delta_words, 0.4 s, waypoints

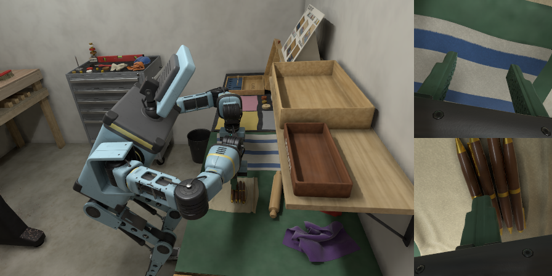R 51 796 910, 0 100 0, 99 0 -15, 0. L 63 741 1089, 1 100 1, -99 1 17, 60. Base. Camera 833, -4 52 86, 100 8 0

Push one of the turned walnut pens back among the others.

R left 4 down 11 away 4 tipaway 0 L right 0
